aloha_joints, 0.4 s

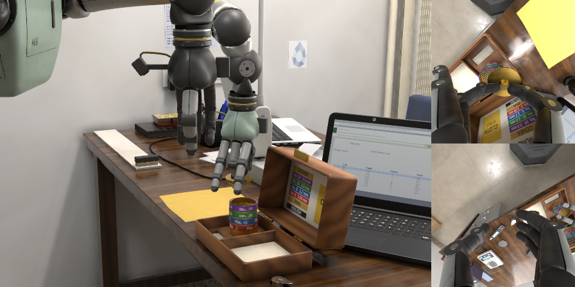R joints 137 53 -135 108 -77 23 46, 496 -364 282, 0 -1 -100, 0 100 -1, 46, tips 0 -33 145, 23 31 146, 0 31 146, -23 31 146. L joints 98 -6 -115 67 -70 18 58, 561 -63 128, -1 1 -100, 28 96 0, 10, tips 0 16 129, 23 -95 136, 0 -12 131, -23 -90 138. Torso joints 720. Base. Camera 610 -1379 529, -7 97 -24, 100 8 0
[1.718, -0.113, -2.002, 1.168, -1.217, 0.313, 1.020, 0.08, 0.000, 0.016, 0.129, 0.023, -0.095, 0.136, 0.000, -0.012, 0.131, -0.023, -0.090, 0.138, 2.387, 0.928, -2.362, 1.880, -1.345, 0.393, 0.809, 0.37, 0.000, -0.033, 0.145, 0.023, 0.031, 0.146, 0.000, 0.031, 0.146, -0.023, 0.031, 0.146, 0.720, 0.000, 0.000, 0.000]

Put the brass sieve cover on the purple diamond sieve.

[1.701, -0.256, -2.042, 0.932, -1.227, 0.395, 0.962, 0.00, 0.000, 0.014, 0.127, 0.023, -0.096, 0.135, 0.000, -0.008, 0.129, -0.023, -0.090, 0.138, 2.386, 0.926, -2.361, 1.881, -1.345, 0.394, 0.812, 0.37, 0.000, -0.033, 0.145, 0.023, 0.031, 0.147, 0.000, 0.031, 0.147, -0.023, 0.031, 0.147, 0.720, 0.000, 0.000, 0.000]
